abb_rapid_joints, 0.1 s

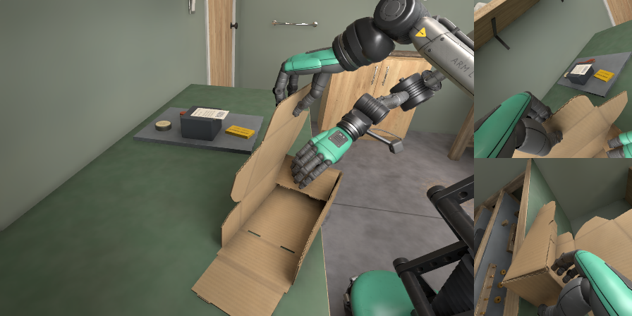R joints 29 34 -51 111 18 -49 -3, 495 -34 45, 45 -8 -89, 53 83 19, 61, tips 15 13 124, 21 89 125, 4 89 125, -13 79 122, -27 79 109. L joints 62 31 -50 105 44 -69 25, 564 20 244, 21 -12 -97, -82 52 -24, 0, tips 16 -37 124, 22 -50 125, 3 -49 124, -12 -48 120, -27 -50 109. Torso joints 283. Base. Camera 620 532 425, 9 -85 -51, -99 -11 2
T_ROB_R: MoveAbsJ [29.1,34.3,-50.8,111.3,18.0,-49.2,-2.9], vmax, fine, tool0;
T_ROB_R: g_MoveTo 61.1;
T_ROB_R: Set_thumb [15.4,12.9,124.4];
T_ROB_R: Set_index [21.0,89.3,125.0];
T_ROB_R: Set_middle [3.8,88.7,125.1];
T_ROB_R: Set_ring [-12.6,79.4,121.7];
T_ROB_R: Set_little [-27.4,79.1,109.3];
T_ROB_L: MoveAbsJ [62.0,31.1,-50.2,104.7,44.3,-69.2,24.9], vmax, fine, tool0;
T_ROB_L: g_MoveTo 0.0;
T_ROB_L: Set_thumb [16.4,-37.5,124.1];
T_ROB_L: Set_index [22.5,-50.3,125.3];
T_ROB_L: Set_middle [3.3,-48.7,124.3];
T_ROB_L: Set_ring [-12.1,-47.6,120.4];
T_ROB_L: Set_little [-26.9,-49.5,108.5];
Set_torso [283.4];
Set_base [0.0,0.0,0.0];

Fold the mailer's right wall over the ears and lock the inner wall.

T_ROB_R: MoveAbsJ [32.0,36.1,-51.9,108.8,24.2,-45.4,-8.1], vmax, fine, tool0;
T_ROB_R: g_MoveTo 56.9;
T_ROB_R: Set_thumb [15.4,16.9,124.4];
T_ROB_R: Set_index [20.8,87.9,125.2];
T_ROB_R: Set_middle [3.8,89.1,125.1];
T_ROB_R: Set_ring [-12.6,74.4,121.7];
T_ROB_R: Set_little [-27.4,73.9,109.3];
T_ROB_L: MoveAbsJ [61.8,31.0,-50.4,104.4,44.1,-69.1,24.9], vmax, fine, tool0;
T_ROB_L: Set_thumb [20.5,-63.6,112.9];
T_ROB_L: Set_index [19.4,-38.8,120.0];
T_ROB_L: Set_middle [4.6,-38.9,118.5];
T_ROB_L: Set_ring [-11.9,-45.3,119.3];
T_ROB_L: Set_little [-26.1,-48.7,108.4];
Set_base [-0.2,-0.1,0.0];
